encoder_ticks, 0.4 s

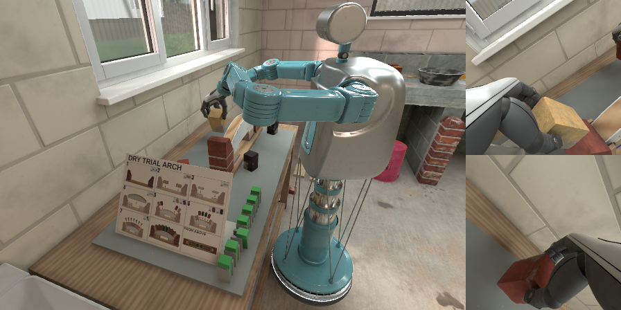R joints 92 40 -109 62 57 -58 58, 639 -418 183, -10 -23 -97, 92 -39 0, 50, tips 15 13 124, 21 78 125, 4 78 126. L joints 101 29 -87 102 67 -70 71, 526 34 351, -4 -19 -98, -98 19 1, 50, tips 15 -13 124, 22 -78 125, 4 -79 125. Torso joints 363. Base. Camera 308 963 709, 14 -85 -50, -99 -15 -2
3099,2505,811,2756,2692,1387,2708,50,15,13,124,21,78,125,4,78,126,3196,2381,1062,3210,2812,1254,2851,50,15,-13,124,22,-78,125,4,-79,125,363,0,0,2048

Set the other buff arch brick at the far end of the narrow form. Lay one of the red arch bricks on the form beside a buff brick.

3104,2508,811,2764,2691,1382,2709,35,15,42,118,20,60,122,4,65,123,3129,2311,1020,3195,2714,1305,2944,35,18,-43,117,21,-58,121,4,-67,123,362,0,0,2048
